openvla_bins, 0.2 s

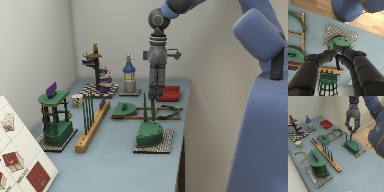R 38 -7 1708, -6 97 24, 9 24 -97, 0, tips 0 -7 175, 15 3 176, -15 7 177. Base. Camera 1543, -4 -94 -34

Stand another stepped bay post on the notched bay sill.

131 129 132 127 129 129 0 128 128 128 128 128 128 128 128 128 128 128 128
